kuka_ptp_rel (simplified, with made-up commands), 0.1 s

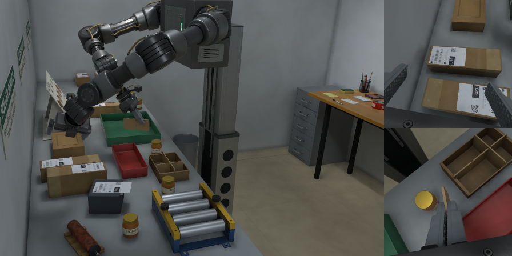R joints 73 11 -111 105 -50 6 -147, 284 0 985, -48 32 -82, 55 84 0, 2. L joints 82 36 -121 70 -13 34 -138, 632 194 1043, 12 -74 -67, -96 9 -27, 110. Torso joints 946. Base. Camera 797 1546 1570, -42 -84 -35, -90 43 4

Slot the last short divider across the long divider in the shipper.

R: PTP_REL {A1 0.00, A2 0.05, A3 -0.01, A4 -0.03, A5 0.01, A6 0.05, A7 -0.07}
R: GRIP(0.0)
L: PTP_REL {A1 -0.01, A2 -0.07, A3 0.00, A4 -0.08, A5 -0.02, A6 0.02, A7 0.02}
SET_base({forward -1.9, left 0.0, turn_left 3.00})
